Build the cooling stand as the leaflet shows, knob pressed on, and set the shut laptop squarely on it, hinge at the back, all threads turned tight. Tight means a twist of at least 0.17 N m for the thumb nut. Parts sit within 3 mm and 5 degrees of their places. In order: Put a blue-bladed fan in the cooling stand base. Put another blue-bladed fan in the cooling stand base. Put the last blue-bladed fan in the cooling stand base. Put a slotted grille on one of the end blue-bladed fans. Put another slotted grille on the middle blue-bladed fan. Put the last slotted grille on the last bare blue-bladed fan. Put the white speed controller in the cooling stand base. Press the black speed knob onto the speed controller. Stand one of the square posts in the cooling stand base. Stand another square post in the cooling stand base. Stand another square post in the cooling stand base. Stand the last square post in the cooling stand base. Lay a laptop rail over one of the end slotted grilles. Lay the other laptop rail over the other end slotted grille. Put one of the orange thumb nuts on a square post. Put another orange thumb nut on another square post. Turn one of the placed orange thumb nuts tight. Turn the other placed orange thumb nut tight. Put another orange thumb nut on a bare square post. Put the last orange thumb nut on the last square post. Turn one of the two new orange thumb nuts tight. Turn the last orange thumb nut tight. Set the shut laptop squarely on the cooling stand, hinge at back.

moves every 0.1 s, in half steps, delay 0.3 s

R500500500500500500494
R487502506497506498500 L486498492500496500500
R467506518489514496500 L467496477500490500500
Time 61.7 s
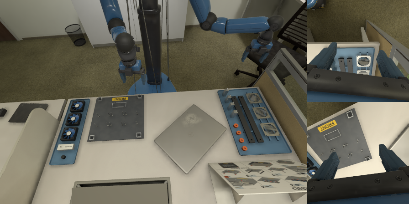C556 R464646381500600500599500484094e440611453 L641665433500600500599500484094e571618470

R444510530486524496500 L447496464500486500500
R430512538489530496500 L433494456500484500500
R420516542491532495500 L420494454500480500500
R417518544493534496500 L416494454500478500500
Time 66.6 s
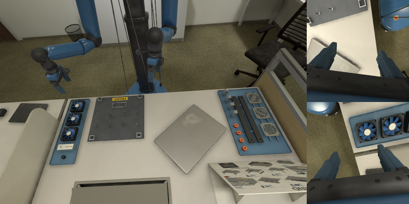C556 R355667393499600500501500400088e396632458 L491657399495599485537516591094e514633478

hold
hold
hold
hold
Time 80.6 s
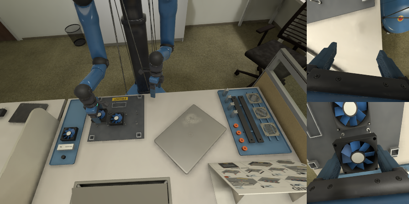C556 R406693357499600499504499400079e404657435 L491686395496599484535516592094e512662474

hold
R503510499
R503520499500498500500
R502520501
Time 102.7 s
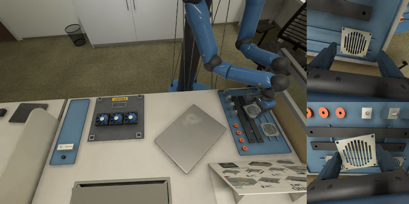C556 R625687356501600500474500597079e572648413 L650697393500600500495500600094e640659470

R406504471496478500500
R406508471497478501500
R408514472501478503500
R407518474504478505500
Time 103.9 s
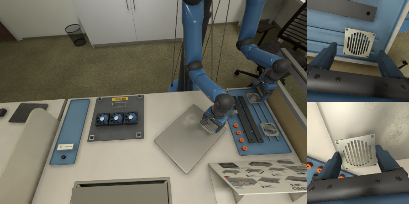C556 R563693337501600501431500572079e546654412 L650697392500600500495500600094e640658468

hold
hold
hold
hold
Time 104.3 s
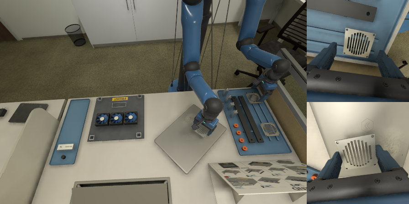C556 R554695334500600500426500567079e544654411 L650697392500600500495500600094e640658468

L502522501
L503542502
L502544504
L502536501
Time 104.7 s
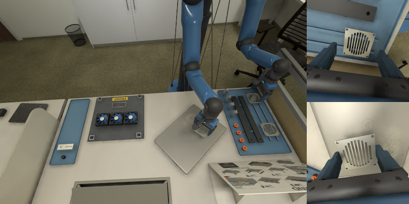C556 R554695334500600500426500567079e544654411 L650698391500600500495500600094e640658468

L500526500
L500516500
L500508500
hold
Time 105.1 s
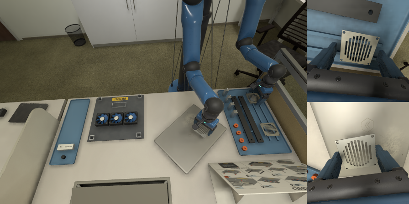C556 R555695334500600500426500567079e544654411 L651707392500600500495500600094e640659470

hold
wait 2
L500498500500502500460
L500498500500502500460
L500500500500500500460
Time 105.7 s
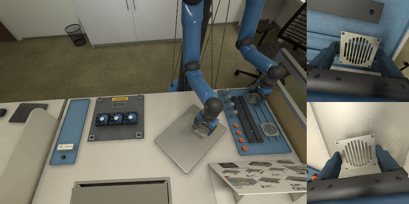C556 R554695334500600500426500567079e544654411 L651708392500600500495500600094e640659471

hold
hold
L499498502500500500460
L499498502500500500490
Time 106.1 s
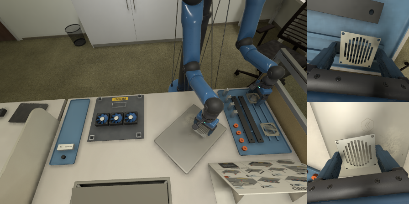C556 R554695334500600500426500567079e544654411 L651709392500600500496500600091e640659470

L500500500500500500490
L498488499500498500490
L493468496
L480456486500492500500
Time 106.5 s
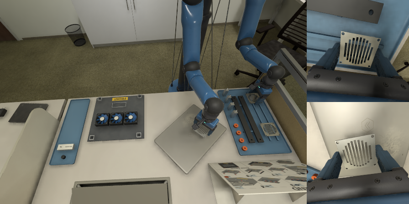C556 R554695334500600500426500567079e544654411 L651708392500600500496500600079e640659471

L465456473500484500500
L452458463500478500500
L443460458500474500500
L440458456500472500500
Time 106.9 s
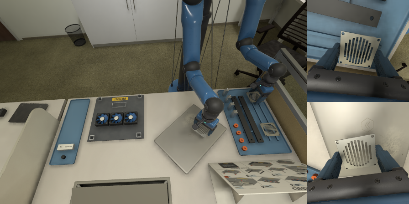C556 R555695334500600500426500567079e544654411 L648701390500600500491500600079e639658469

L440458456500472500500
L447462460499474502500
L455466467497478501500
L467476477497486501500
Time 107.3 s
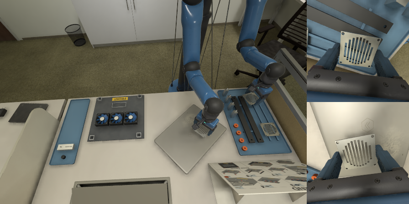C556 R554695334500600500426500567079e544654411 L635692380501600500471500596079e636655459

L485490489499494502500
hold
hold
hold
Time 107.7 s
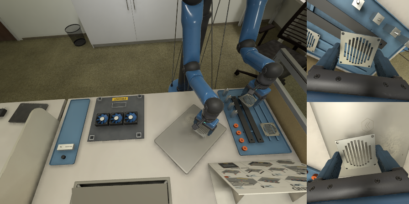C556 R554695334500600500426500567079e544654411 L626686374500600499458501591079e633651451

hold
hold
B501496494
B503489484
B504481473
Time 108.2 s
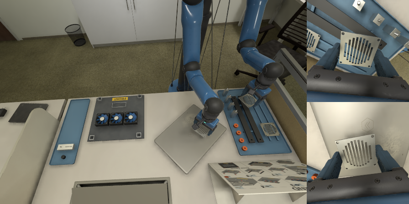C556 R555695334500600500426500567079e544654411 L627686373500600499457501590079e633651450

B505474462
R492504498 B507467452
B508461444
B508457437
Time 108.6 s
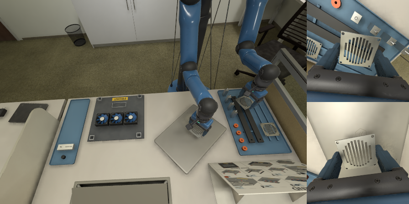C556 R544694333499600500429500571079e537654410 L618686369499600499462501592079e627651445

B508453432
B509450427
B509448424
B509448424
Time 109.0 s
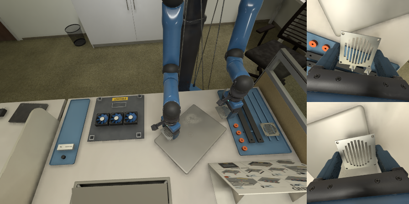C556 R503695331500600500442500582079e510654409 L582686354499600499478501598079e605651428

B508449425
B508450427
B508453432
B508458439
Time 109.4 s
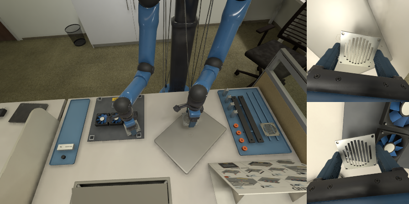C556 R449695341500600500463500593079e473654415 L531686345500600499501501600079e570651411

B507463445
B507470454
B505476464
B504483475
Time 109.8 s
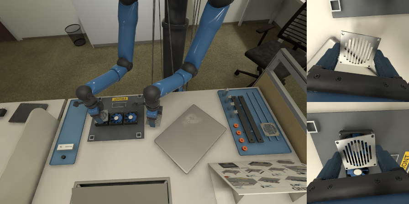C556 R402695360501600500483500599079e442654428 L483686347500600499522501598079e536651404

B502491487
hold
hold
hold
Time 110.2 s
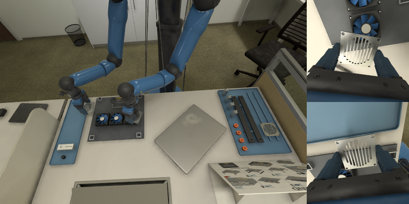C556 R379695375501600500495500600079e426654437 L458686352500600499533501594079e517651403

hold
hold
L476502505500492500500
L456506509500484500500
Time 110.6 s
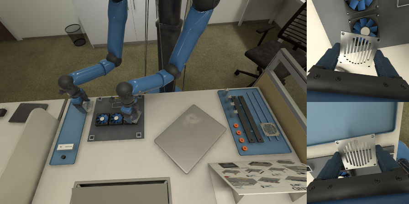C556 R379695376500600500495500600079e426654438 L458686353499600499534501594079e516651403

L440510512500478500500
L429510510500474500500
L421510512500472500500
L420510514500470500500
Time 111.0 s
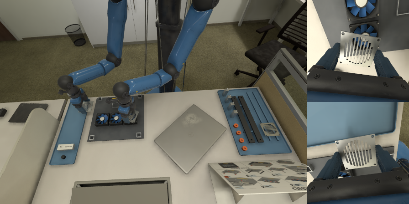C556 R378695376500600500495500600079e426654438 L452687354499600500528501596079e513649402

L427510514500472500500
L441510510500478500500
L466518506499488502500
L490524501
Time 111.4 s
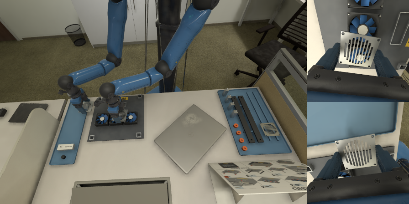C556 R379695376500600500495500600079e426654438 L436690356501600500507500600079e502642400

L502518501
hold
hold
hold
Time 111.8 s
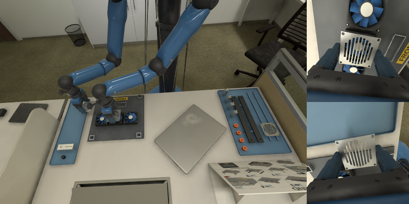C556 R378695376500600500495500600079e426654438 L427694357500600500496500600079e496637399

L505508503503500499500
L509516505
L505516503
L502512501
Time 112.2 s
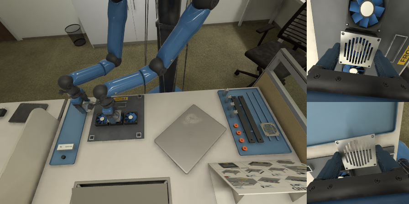C556 R379695376500600500495500600079e426654438 L428695357500600500496500600079e496637399

L499512502
L499514502
L500512500
L500512500
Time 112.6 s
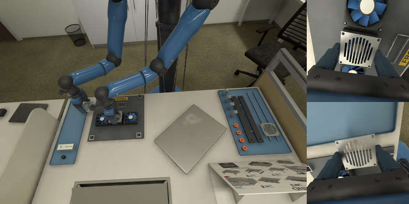C556 R379695376500600500495500600079e426654438 L429698358500600501496499600079e497638399

hold
hold
hold
L502504501502500501511
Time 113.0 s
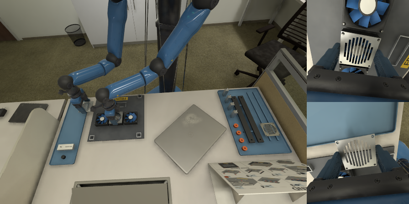C556 R379695376500600500495500600079e426654438 L429701358500600500496500600079e497638399

hold
hold
hold
hold
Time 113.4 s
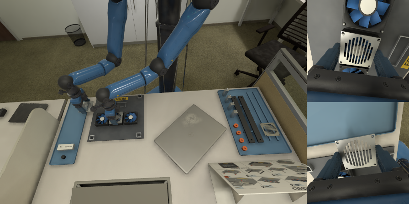C556 R379695376500600500495500600079e426654438 L429701358500600500496500600079e497638399

hold
R511498493 L503484499
R530494480 L507460500
R549492468 L529456498
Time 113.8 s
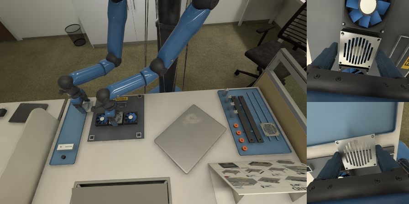C556 R378695376500600500495500600079e426654438 L429702358500600501496499600090e497638399

R561490459 L563472495
R568488454 L590488492
R573488450498502499500 L600494491
R569488452 L603494490
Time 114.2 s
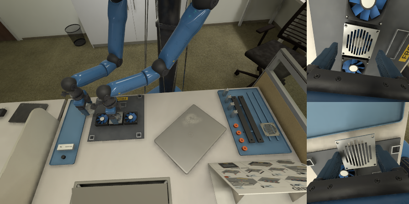C556 R386694371500600500495500600079e428654437 L433695358500600501496499600090e500640400

R560490461 L603494490
R541502473 L603496490
R519518488 L603496490497500501500
R504522498 L603496490495500501500
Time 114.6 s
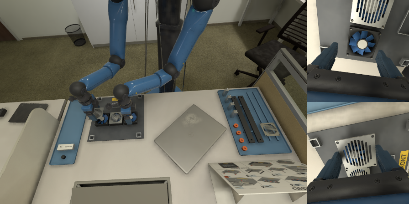C556 R402691360500600500496500600079e432653432 L455693356499600501496499600090e514650404

L602494487494500503500
L602494487494500503500
L601496489492500502500
L601496489493500500500
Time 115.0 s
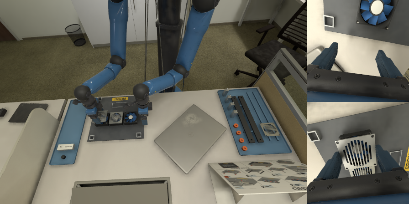C556 R405695357501600500496500600079e434653430 L477691353497600498496502600090e529657409

L602494487494500499500
L604494488495500497500
L603496490495500497500
L603496490495498497500
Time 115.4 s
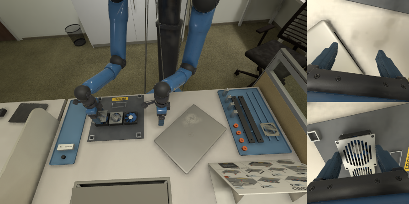C556 R405695358501600499496501600079e434653431 L500690351495600493496507600090e541661418

L604494488496498495500
L602494487496500495500
L604496488498500496500
L604494488497500494500
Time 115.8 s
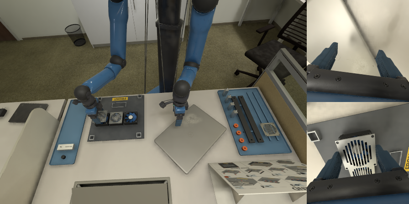C556 R405695358501600499496501600079e434653431 L523689349496599489495511599090e547662425

L603494490
L603494490499498495500
L604494488498498492500
L604494488
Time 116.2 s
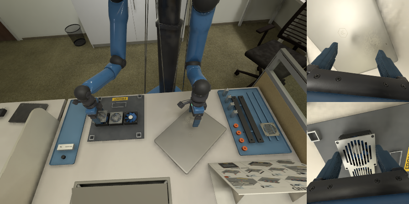C556 R405695358501600499496501600079e434653431 L545687346499599486496513599090e549662427

L605494489500500493500
L605494489501500494500
L604494488501500494500
L604494488501498494500
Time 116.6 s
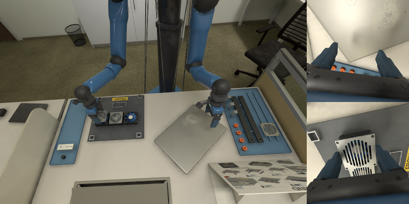C556 R405695358501600499496501600079e434653431 L568686344502599485496515599090e551662424

L603494490503498495500
L604496491505500496500
L604498491505500499500
L602506492510500503500
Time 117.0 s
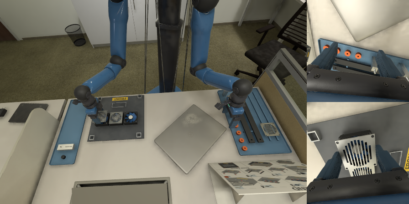C556 R405695358500600499496501600079e434653431 L591685342506599487496514599090e556661417

L599516493515500506500
L596524493515500506500
L596526493510500506500
L597528492505500503500
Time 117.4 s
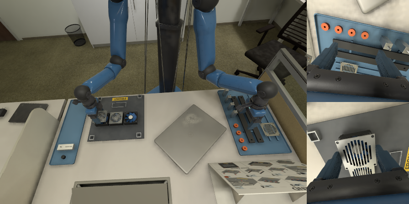C556 R405695358501600499496501600079e434653431 L614686341504600493496507600090e566657407

L597528492502500501500
L590526492
L578522492
L555514493
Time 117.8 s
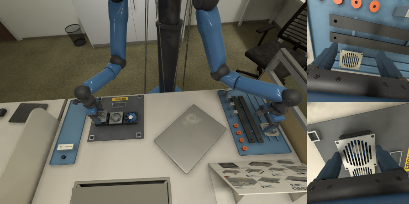C556 R405695357500600499496501600079e434653431 L635692339500600500496500600090e580650397

L525506496
hold
hold
hold
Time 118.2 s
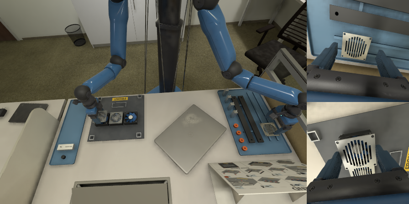C556 R406695357500600499496501600079e434653431 L650696338499600500495500600090e591642392

hold
R503508499502500501500
R504516498
R502514497502500501500
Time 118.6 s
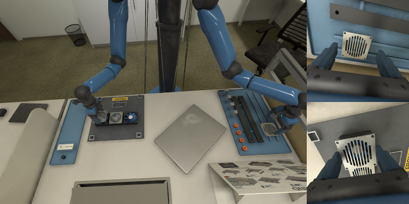C556 R405695358500600499496501600079e434653431 L650696338500600500495500600090e591642392

R501512498
R500512500
R500512500
R500512500
